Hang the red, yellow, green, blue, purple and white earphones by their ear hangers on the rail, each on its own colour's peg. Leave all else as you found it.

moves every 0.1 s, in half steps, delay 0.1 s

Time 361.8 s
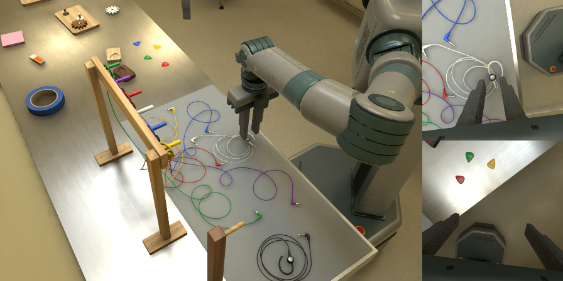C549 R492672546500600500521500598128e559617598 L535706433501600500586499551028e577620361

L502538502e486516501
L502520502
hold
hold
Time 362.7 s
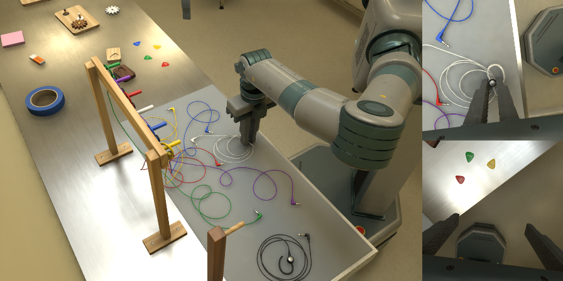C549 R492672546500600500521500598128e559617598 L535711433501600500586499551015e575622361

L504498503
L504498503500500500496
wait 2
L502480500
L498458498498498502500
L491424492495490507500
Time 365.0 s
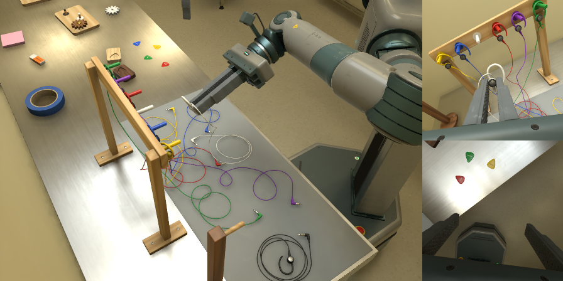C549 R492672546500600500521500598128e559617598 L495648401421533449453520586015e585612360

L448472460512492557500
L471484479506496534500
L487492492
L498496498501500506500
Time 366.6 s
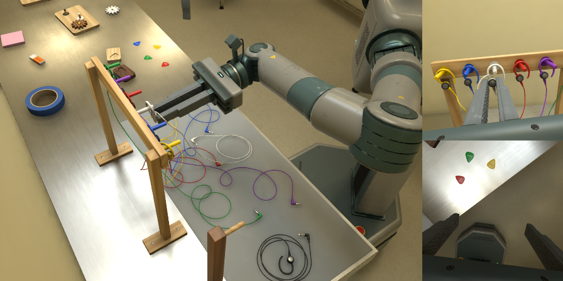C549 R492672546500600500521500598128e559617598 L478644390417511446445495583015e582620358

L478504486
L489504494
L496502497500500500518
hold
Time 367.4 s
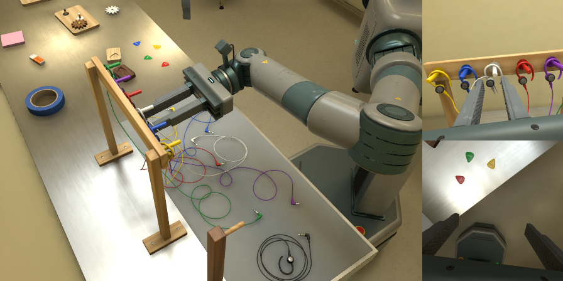C549 R492672546500600500521500598128e559617599 L475645388417511446445495583033e582621358

hold
hold
hold
hold
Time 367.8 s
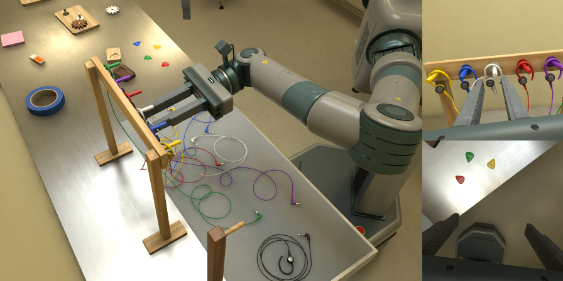C549 R492672546500600500521500598128e559617599 L475645388417511446445495583033e582621358

hold
L504510503
L504526503
L501548504
L499560506
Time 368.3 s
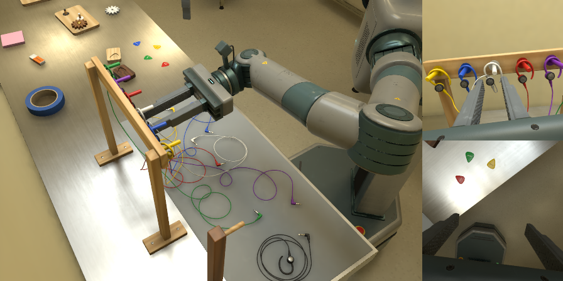C549 R492672546500600500521500598128e559617598 L475648388417511446445495583033e581622358

L496556511
L493544519
L489526527
L487514528500500500480
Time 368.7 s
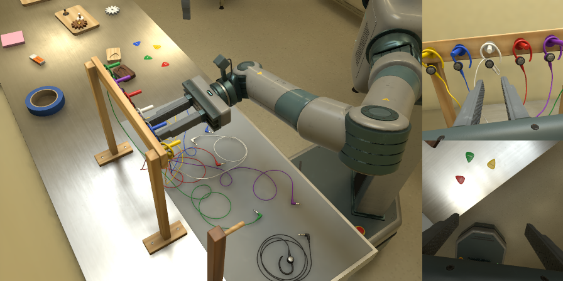C549 R492672546500600500521500598128e559617598 L473657390417511446445495583033e576622361

L490504525
L493500517
hold
hold
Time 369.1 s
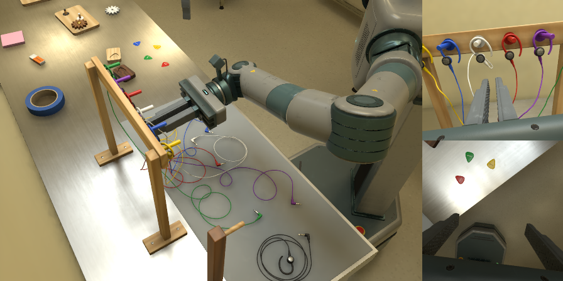C549 R492672546500600500521500598128e559617599 L471658393417511446445495583013e572620364

hold
hold
hold
hold
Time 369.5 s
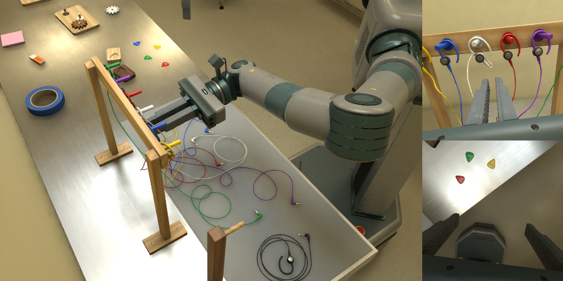C549 R492672546500600500521500598128e559617599 L471658393417511446445495583013e572620364

hold
L506496503
L516496513
L534498526
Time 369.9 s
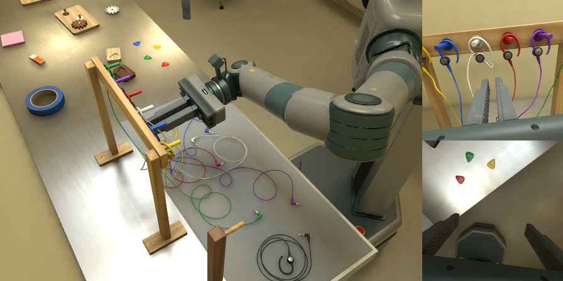C549 R492672546500600500521500598128e559617599 L471658393417511446445495583013e572620364

L560498549
L583496568
L600486579503500494500
L604472579506500489500
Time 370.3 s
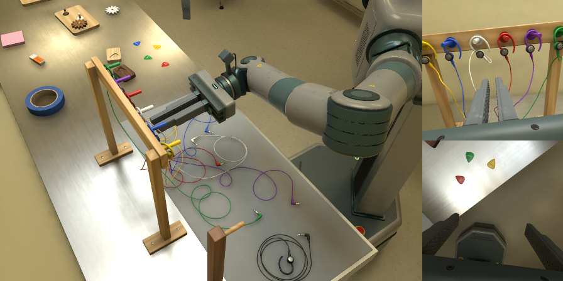C549 R492672546500600500521500598128e559617599 L481658401417511446445495584013e570617367

L598446568511500482500e515434529
L584426553514500480540e542410528
L563426536511498484540e552404526
L541436520506498491540e548416527
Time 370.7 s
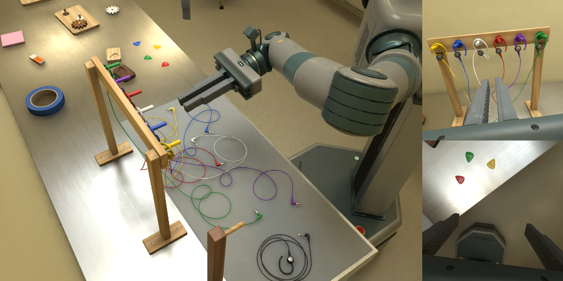C549 R492672546500600500521500598128e559617598 L495650411418522447445495584037e575605371

L523460508501498496512e531444520
hold
hold
hold
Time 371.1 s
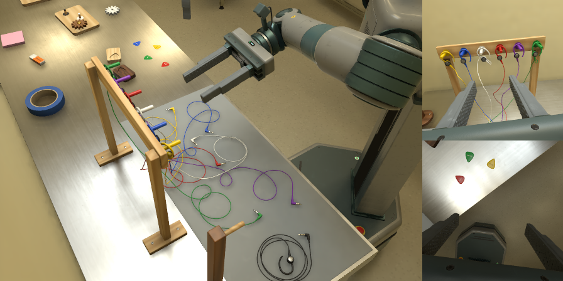C549 R492672546500600500521500598128e559617598 L498644413419525447445495583064e579598373

hold
hold
hold
hold
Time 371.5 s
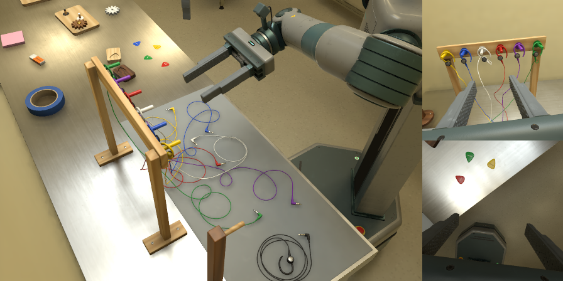C549 R492672546500600500521500598128e559617598 L499644413419525447444495583064e579598373

hold
hold
hold
hold
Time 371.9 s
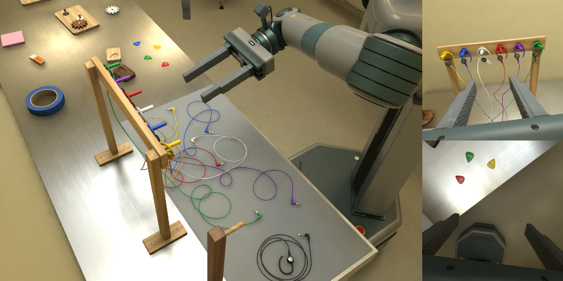C549 R492672546500600500521500598128e559617598 L498644413419525447444495583064e579598373

done
